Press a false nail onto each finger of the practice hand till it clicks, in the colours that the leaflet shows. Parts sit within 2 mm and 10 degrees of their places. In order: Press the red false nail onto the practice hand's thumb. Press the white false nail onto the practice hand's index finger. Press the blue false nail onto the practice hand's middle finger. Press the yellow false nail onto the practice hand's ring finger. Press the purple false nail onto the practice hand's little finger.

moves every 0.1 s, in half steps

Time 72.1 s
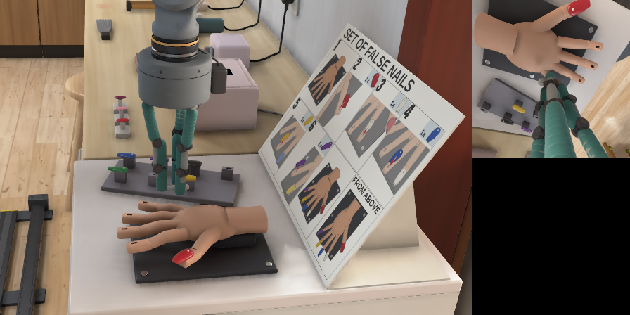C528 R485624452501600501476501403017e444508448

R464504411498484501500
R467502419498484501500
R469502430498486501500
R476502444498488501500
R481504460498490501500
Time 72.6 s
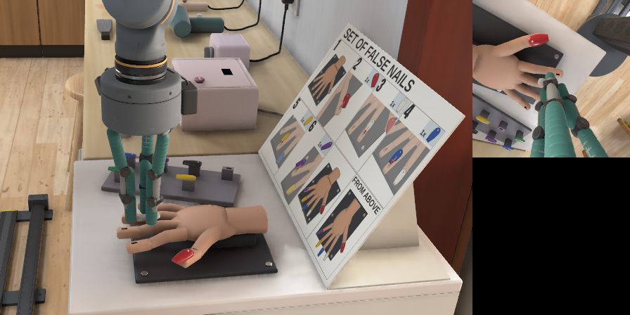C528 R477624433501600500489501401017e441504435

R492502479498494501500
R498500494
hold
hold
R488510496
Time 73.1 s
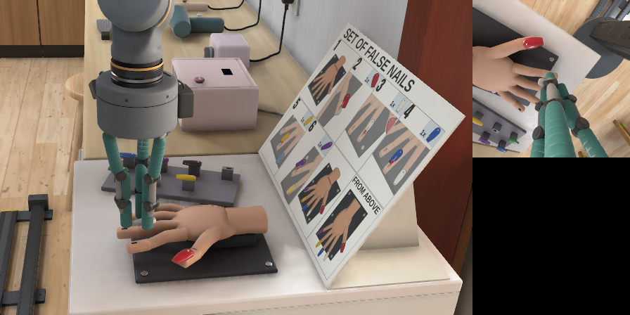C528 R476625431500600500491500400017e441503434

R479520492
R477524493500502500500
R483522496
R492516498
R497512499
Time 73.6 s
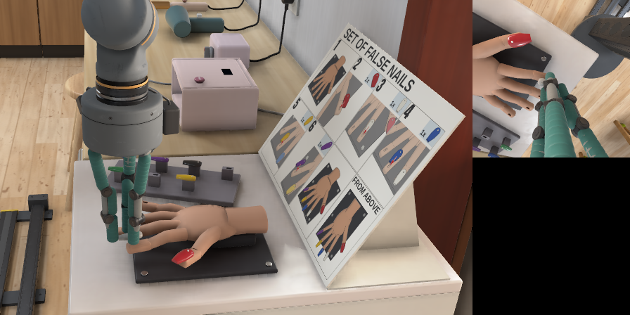C528 R472630430500600500490500400017e441506432

R500510500
R500508500
R500506500
R500504500
hold
hold
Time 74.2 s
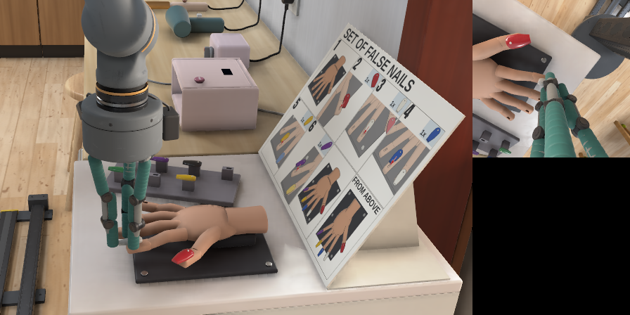C528 R472632430500600500490500400017e442507432

R500506500
R500510500
R500512500
R500516500
R500516500
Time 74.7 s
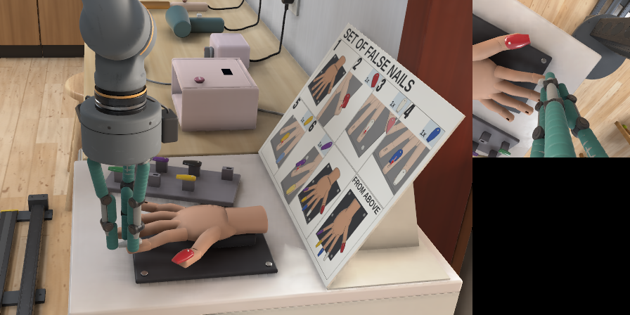C528 R472633430501600500490500400017e442508432

hold
R500508500
R500502500
R500498500
R500494500
hold
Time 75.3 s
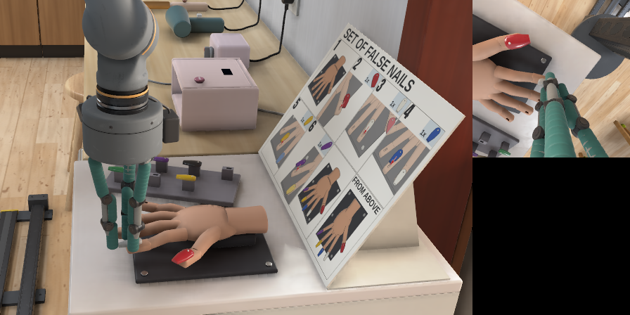C528 R472633430500600500490500400017e442508432

hold
R500498500
R500500500500500500510
hold
hold
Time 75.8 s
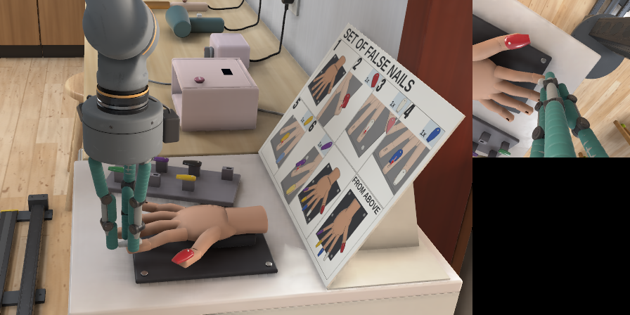C528 R472633430500600500490500400021e443508432

hold
R500498500
R499486503502504499500
R499470506500510500517
R497458514500514500500
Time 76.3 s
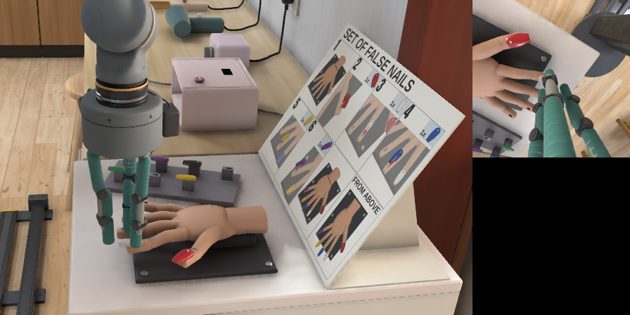C528 R472630430500600500487500401031e441505433

R496456531500516500500
R492466562500518500500
R488480589498518501500
R486492604498518501500
R485498607500518500500
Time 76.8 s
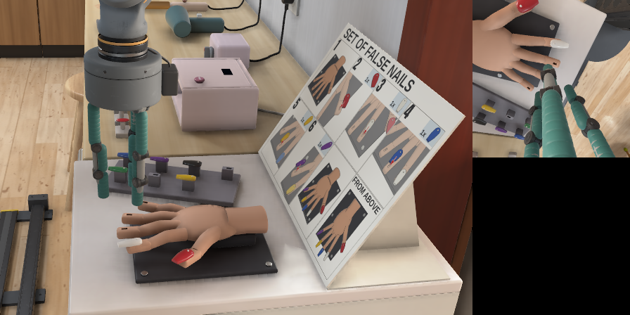C528 R469622449500600499471499404044e434501444

R485502607502518499500
R487502606502518499500e475518561
R484502605500518500500
R485502607502516499500
R486504608502518499500
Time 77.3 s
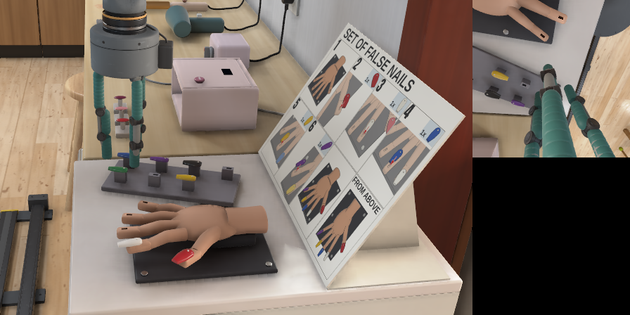C528 R465622478500600499455499411044e429505462

R488506603502518499500
R488516593503518501500
R490524580503516501500
R493530556502514499500
R495528537502512499500
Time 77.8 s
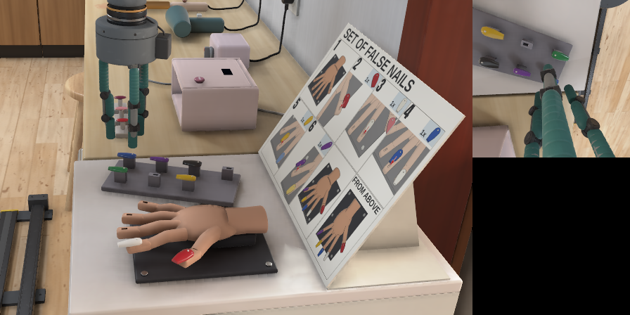C528 R461627501500600499441499419044e427514476

R499516517
hold
hold
hold
R494512502500500500486
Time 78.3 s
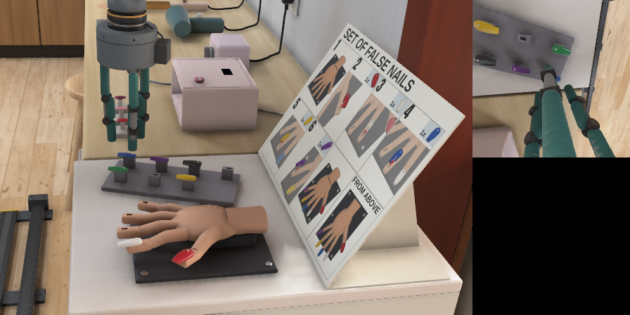C528 R461629503500600500439500421044e427516477

R487524501
R487526501
R493522500
R497518499
R500514500
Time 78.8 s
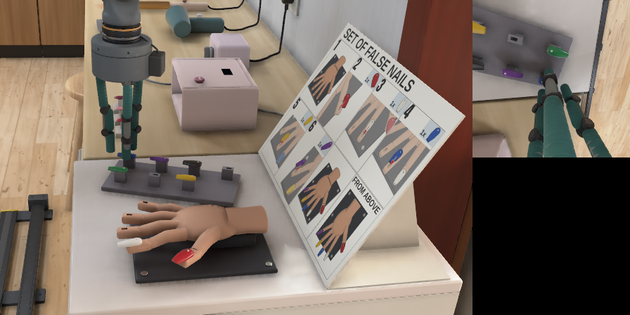C528 R459635504500600500439499421030e427519478

R500506500
R500502500
hold
R500502500502500499479
hold
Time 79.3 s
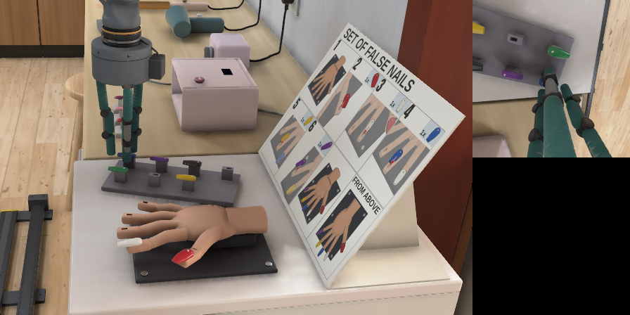C528 R459636504500600500439500421029e427520478

hold
hold
hold
hold
hold
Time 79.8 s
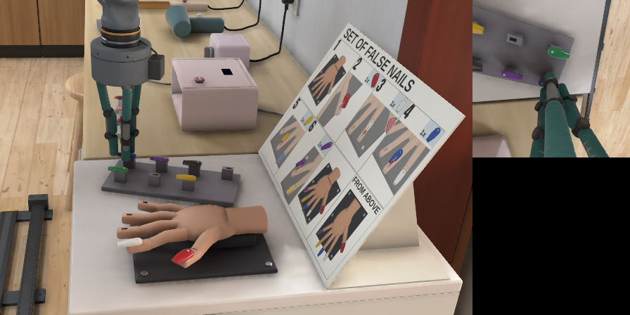C528 R459636504500600500439501421018e427520478

hold
R500490500500496500500
R500478500500494500500
R501466497498492501500
R501460490498490501500
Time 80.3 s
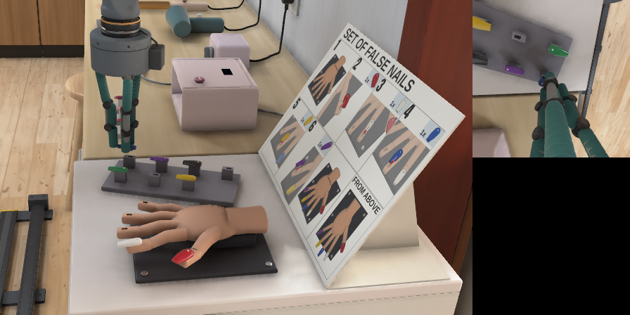C528 R459632503500600500442500418018e426517477

R506454472500488500500
R508454450500490500500
R514470425499490503500
R519488407499490503500
R521502399498490501500
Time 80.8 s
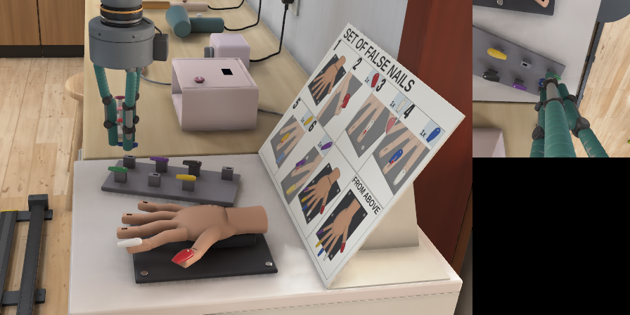C528 R463623485500600501452501412018e427507467

R520504397498488501500
R518504398498488501500
R520504402498490501500
R520506402497490499500e515496443
R518504403499490498500
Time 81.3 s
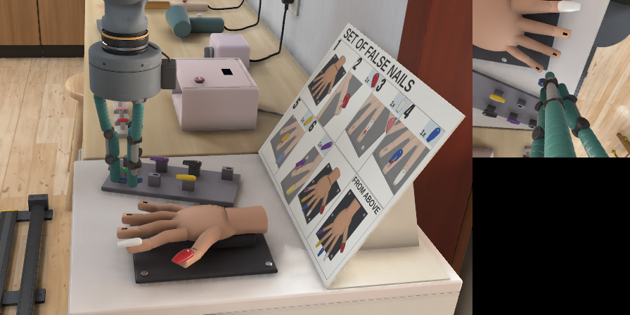C528 R468624457500600501461501408018e433504451

R516502409500490500500
R516502421498490501500
R514504436498490501500
R510504456
R504502476500496500500
